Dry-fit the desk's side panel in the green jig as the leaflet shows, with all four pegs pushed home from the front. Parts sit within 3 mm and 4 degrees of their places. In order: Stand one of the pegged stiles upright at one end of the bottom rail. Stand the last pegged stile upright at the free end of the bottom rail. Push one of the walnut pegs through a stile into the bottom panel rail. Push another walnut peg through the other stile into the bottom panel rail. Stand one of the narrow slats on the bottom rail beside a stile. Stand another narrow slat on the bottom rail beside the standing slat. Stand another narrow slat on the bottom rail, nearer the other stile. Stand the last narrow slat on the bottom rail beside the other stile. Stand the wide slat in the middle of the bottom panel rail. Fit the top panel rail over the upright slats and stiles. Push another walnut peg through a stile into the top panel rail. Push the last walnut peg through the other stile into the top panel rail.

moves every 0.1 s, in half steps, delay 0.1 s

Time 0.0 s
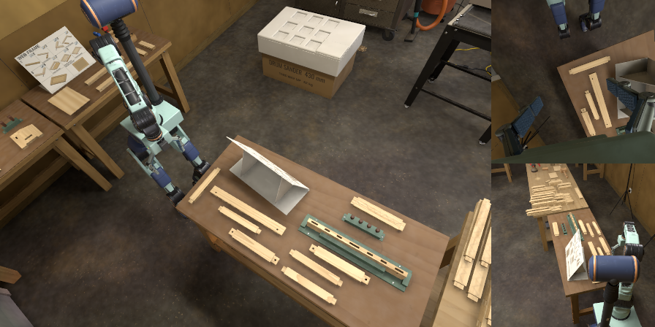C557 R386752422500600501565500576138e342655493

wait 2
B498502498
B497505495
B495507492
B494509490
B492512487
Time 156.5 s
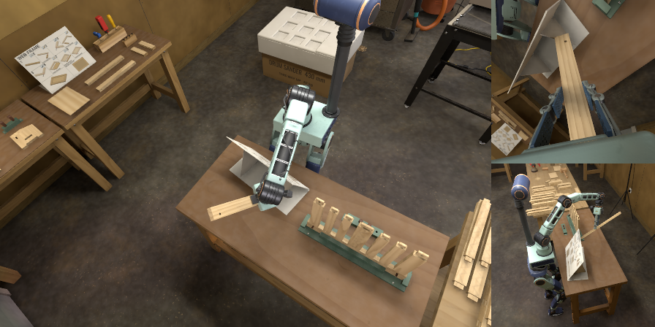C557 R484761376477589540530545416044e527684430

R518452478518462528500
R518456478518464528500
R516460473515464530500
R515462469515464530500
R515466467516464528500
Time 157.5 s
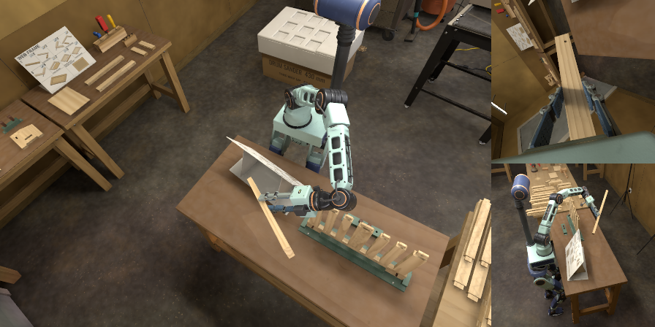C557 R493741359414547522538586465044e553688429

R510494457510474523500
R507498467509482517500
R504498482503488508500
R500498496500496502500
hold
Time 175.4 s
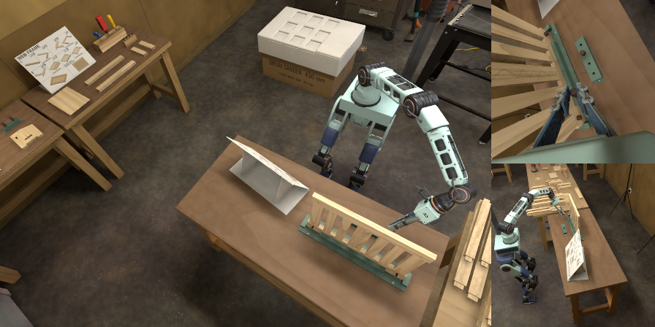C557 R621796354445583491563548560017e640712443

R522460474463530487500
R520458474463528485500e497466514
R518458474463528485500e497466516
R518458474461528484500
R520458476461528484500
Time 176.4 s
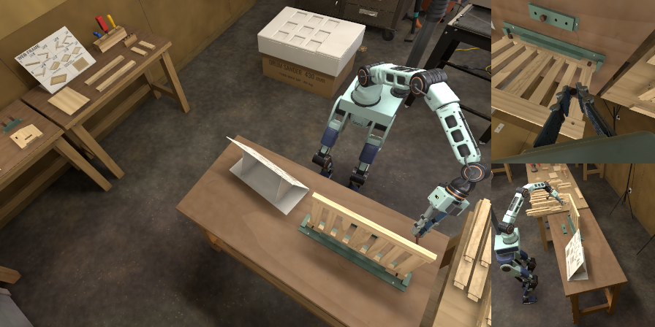C557 R632774341456580459590539481017e644695452

R513466485466526479500
R511470487466526479500
R511478487468526479500
R505486486475522484500
R497494488483516488500
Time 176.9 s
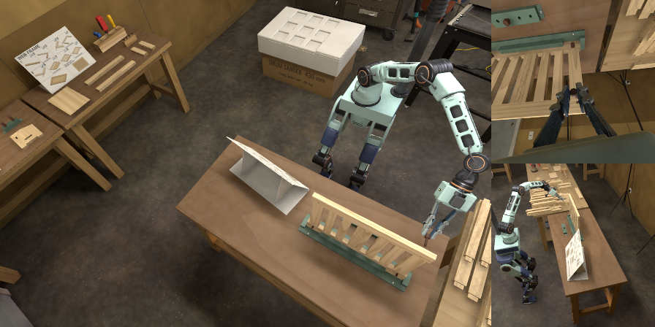C557 R636765337459573445586509449017e648689458

R497500492491508493500
hold
R500500500
hold
hold
R491500489
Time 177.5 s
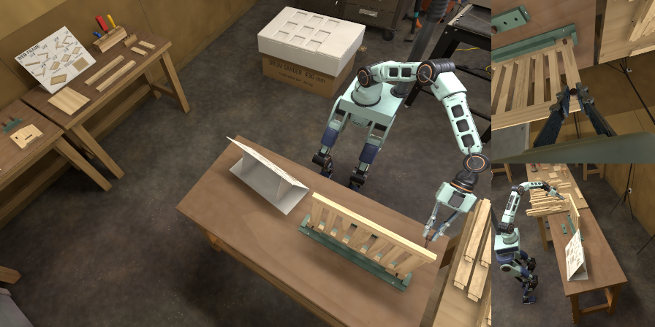C557 R636765335459571442582500442017e649689458

R484502480
R487504485
hold
R502500500500498500500
R500500500
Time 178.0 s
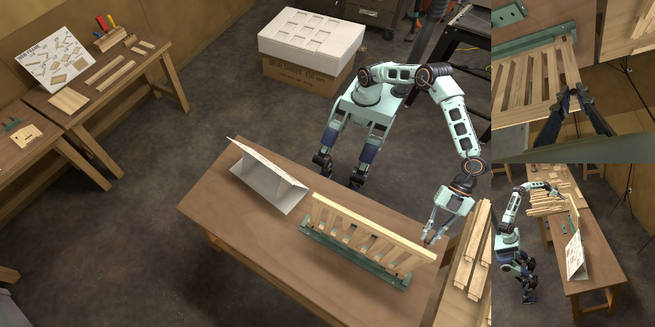C557 R633765332459571442582500442017e647691456

hold
hold
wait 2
R498502498
R495502493
R493502491
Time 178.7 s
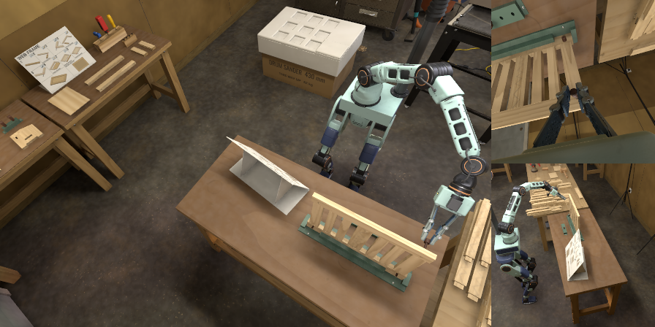C557 R633765332460571442582500443017e647691456

R493500489
R493500489
R493500489
R493500491
hold
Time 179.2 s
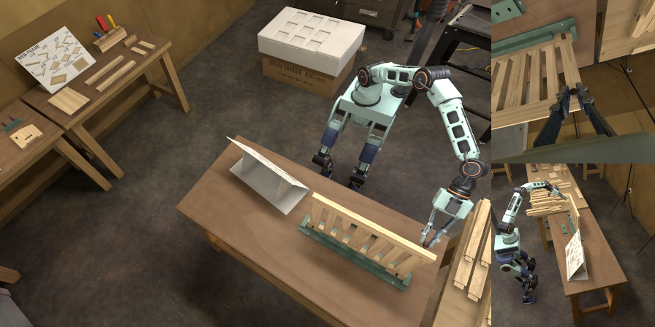C557 R631765329460571442582500443017e646693454

R498500498
hold
hold
hold
R493500491
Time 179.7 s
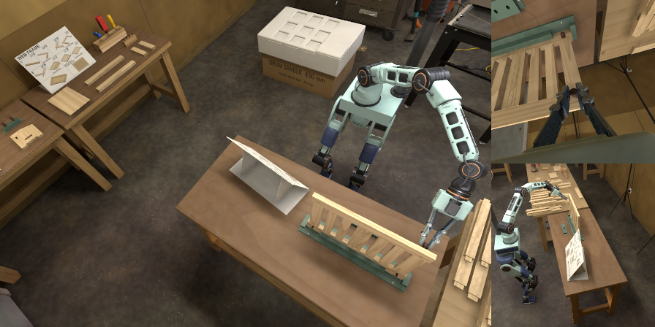C557 R631765328460571442582500443017e645694453

R488500483
R484502478
R486500481
R491502487
hold
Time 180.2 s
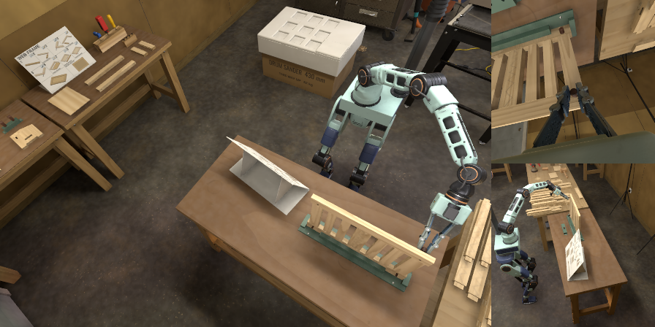C557 R628765324460571442582500443017e643698450

hold
R493502491
R489502487
R487502485
R489502487
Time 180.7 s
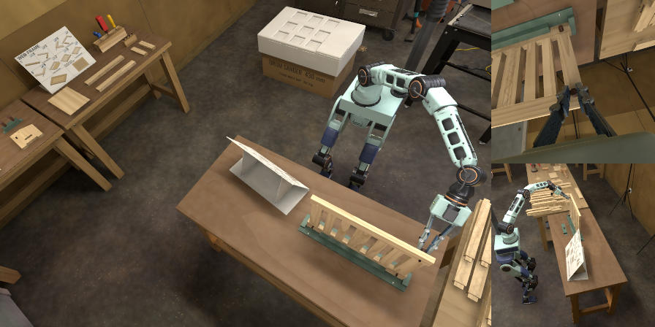C557 R627765323460571442582500443017e643699449

R495502493
hold
R502502504
R505502509
R509502513
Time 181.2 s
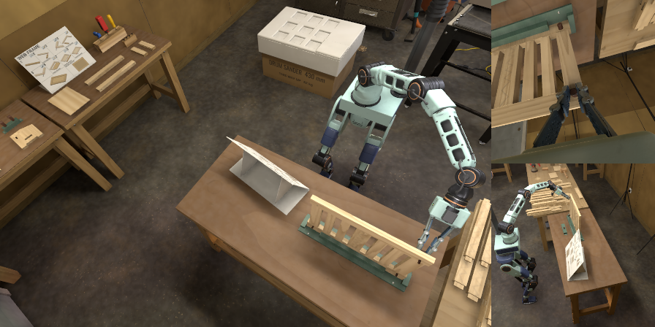C557 R626765322460571442582500443017e642701448

R509502513
hold
hold
hold
R500502502502502498515
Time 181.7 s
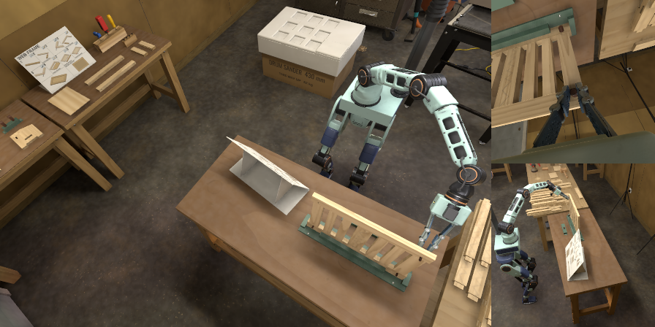C557 R628765324460571442582500443017e643698450

hold
R498502500500500500500
hold
hold
hold
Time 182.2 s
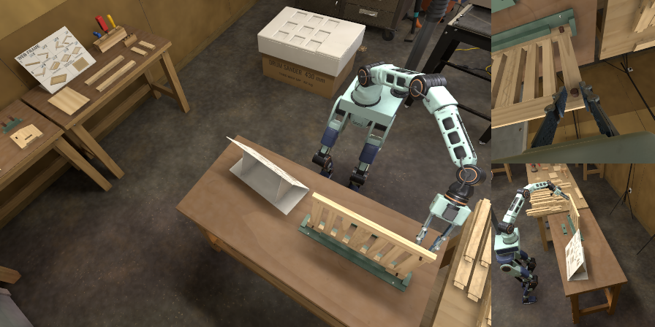C557 R627765324460571443582500443032e643698450

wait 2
R514486517
R525474534502500500500
R526476543508494505500
R514496539515488509504
R503518530525480516500
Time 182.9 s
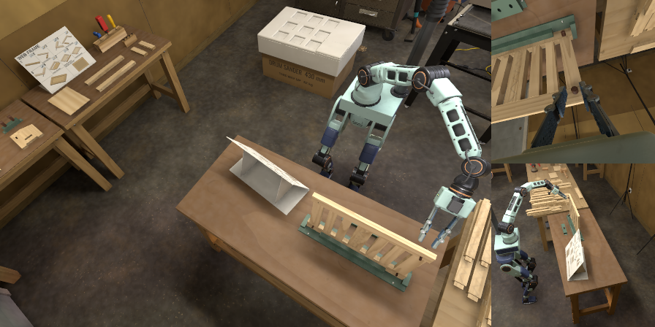C557 R631761330460572443583502444032e645692454

R492534523530474521500
R486542521534472521500
R484544521536474519500
R484544523536474519500
R482542520536472519500
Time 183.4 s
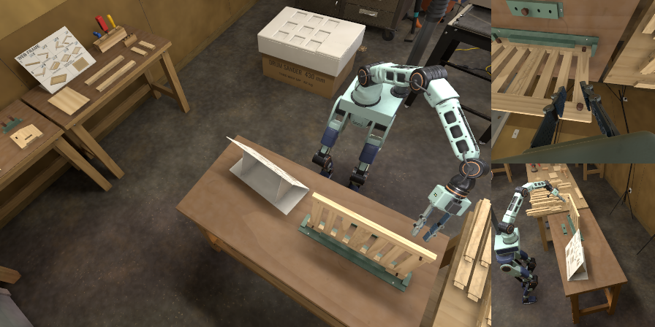C557 R630770337458579455590530470036e642694453

R482540522536472519500
R482540524537472517500
R484542525537472517500
R482542526537472517500
R482540526537474515500
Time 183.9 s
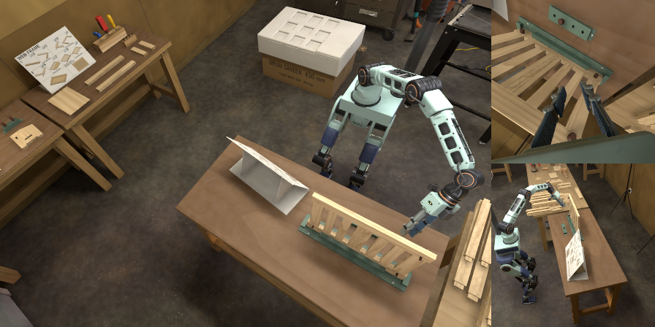C557 R625781344454584471586550508036e639701447

R479538528537474515500
R481540528539472516500
R483538529539470516500
R481538530537472515500
R481538530537472513500
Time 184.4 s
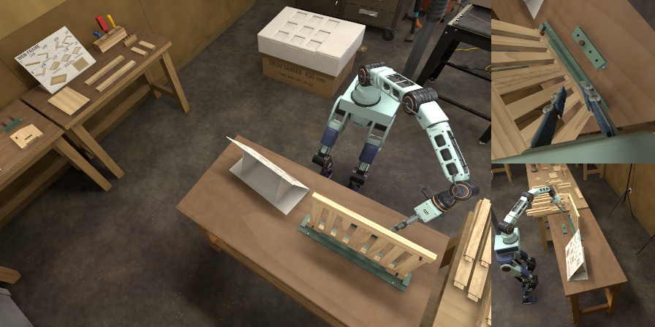C557 R620792351447584488570552549036e639710443

R481540532537470511500
R481538532537470511500
R481538534537470511500
R483538535537470511500
R483540537535470511500
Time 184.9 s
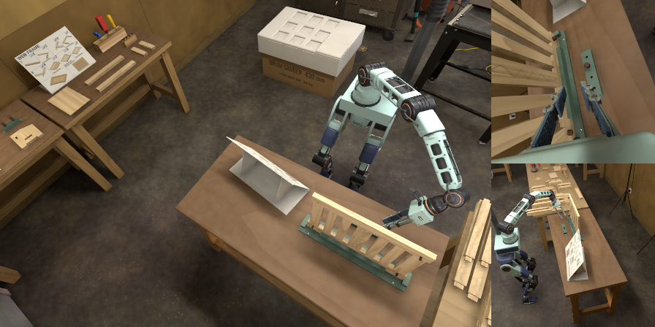C557 R614802360439579500546535581036e639717441

R483540537535468509500
R481540536535468507500
R481542534533468507500
R483540529526474506500
R486532521516484503500
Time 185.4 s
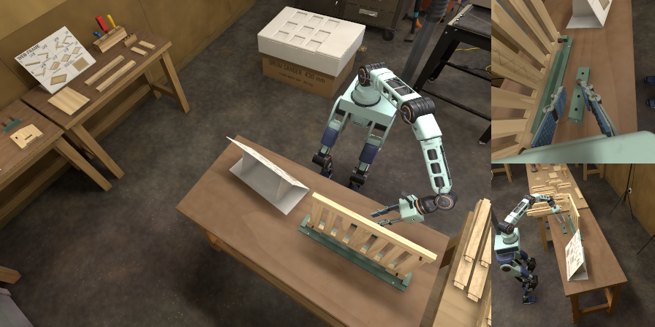C557 R609814370431572506516508598036e639719440

R491518511508492501500
hold
R500500500
hold
hold
R490510503
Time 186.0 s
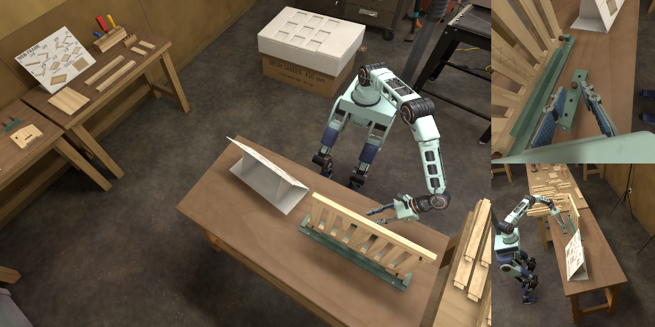C557 R607818373429571505508500600036e639719440

R480520504e484506497
R471528505
R470532503
R474526502
R482516500
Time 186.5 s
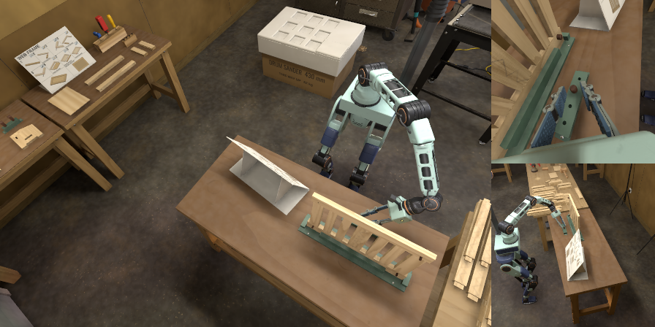C557 R602824374429571506508500600036e636721439

R494508501
hold
R500500500
R500500500500498500464
R500500500
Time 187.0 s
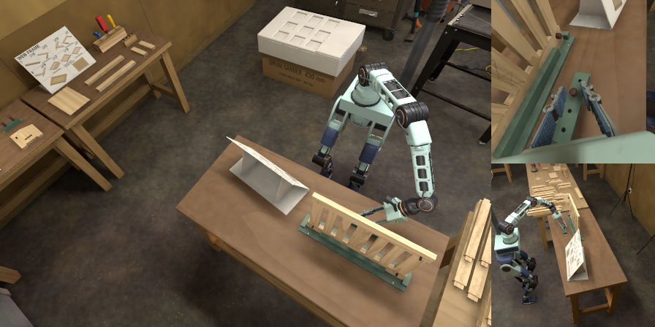C557 R599826374429571505508500600036e635722438

R500500500500500500500
hold
hold
hold
hold
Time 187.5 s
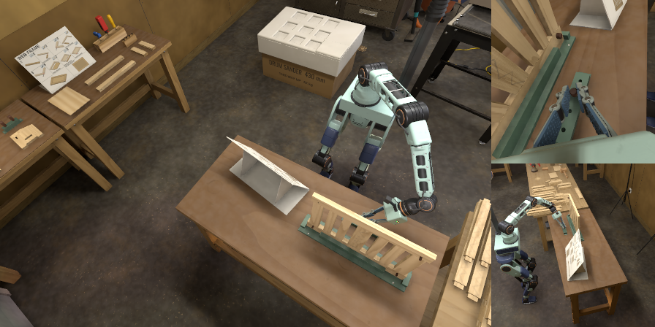C557 R599826374429571505507500600017e635722438

hold
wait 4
R500476500
R500450500500502500500
R498440504492506497500
R495452510484512497500
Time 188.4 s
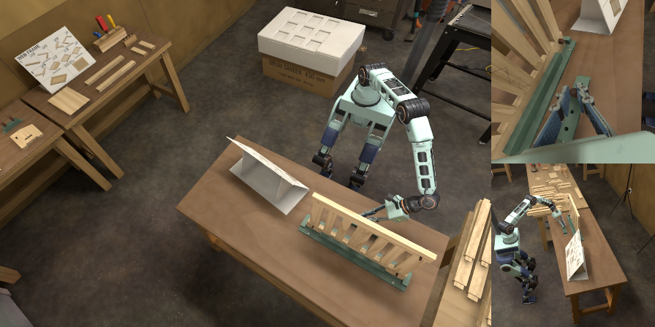C557 R599819374430571505508501600017e634718439

R491464513474522494500
R487474515467528491500
R481476514463530491500
R481474514463530489500
R481470512463528487500
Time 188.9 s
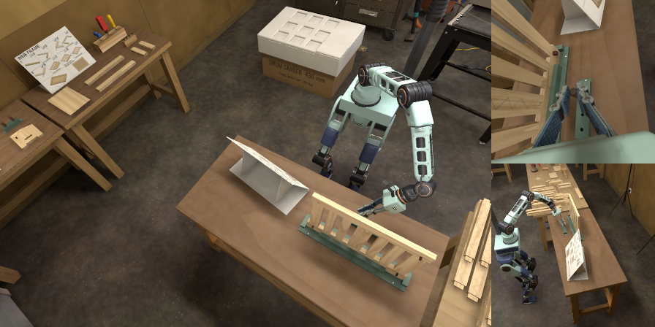C557 R596810378435576499531528591017e632703445

R479466510463528487500
R477464510463528487500
R475462510463528487500
R473460510461528484500
R473458508463528483500
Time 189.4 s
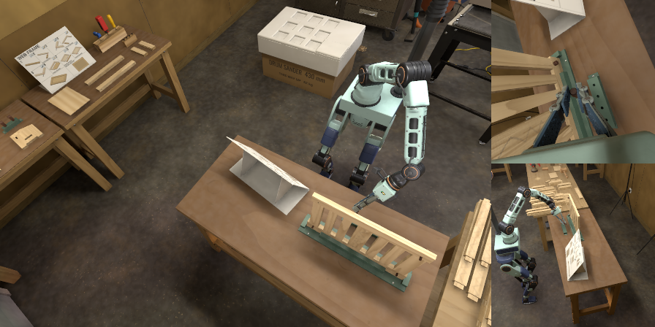C557 R590801381444582486558551564017e628687455

R473458508465528483500
R471456507463528483500
R469456507463528483500
R469454509465528483500
R467454509466528481500
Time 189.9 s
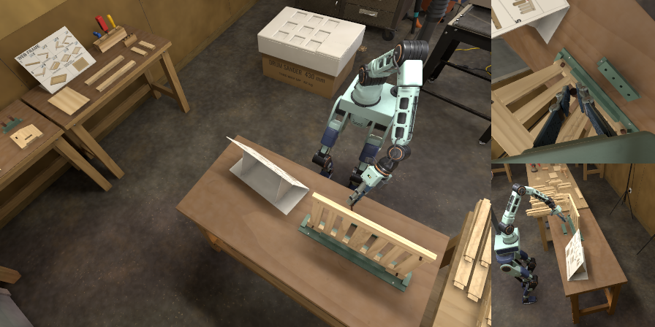C557 R582789383452583471579555526017e625674468

R467456509464526481500
R465456509464528481500
R467456511466528479500
R465456511468530479500
R461458512468530479500
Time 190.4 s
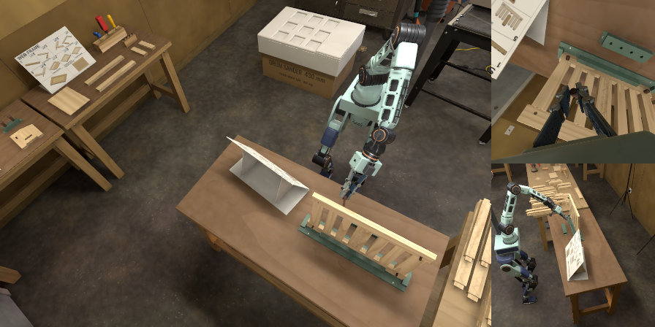C557 R572777385458579456590541487017e623666480

R461462512468530477500
R459464514468530477500
R457468514470530479500
R459474512472530479500
R461482509477524484500
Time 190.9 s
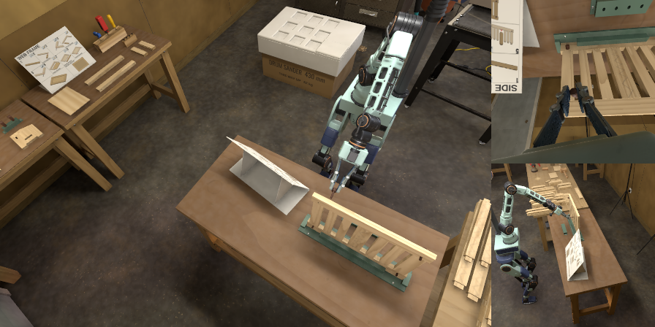C557 R561767389460573445587512453017e622662488

R466490501485516489500
R480496498493508493500
R494500499
hold
hold
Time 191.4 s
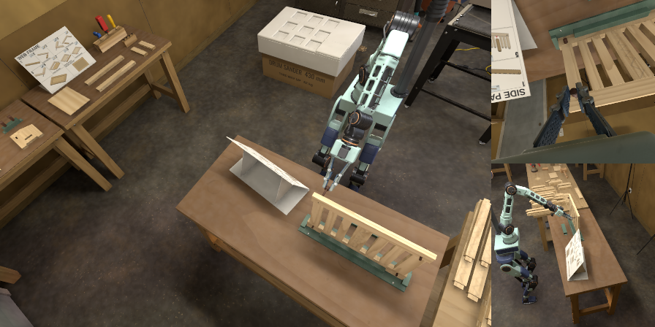C557 R556765389460570442582500443017e620661489

hold
hold
R495496489
R489494483502502498500
R491496487
R496496496
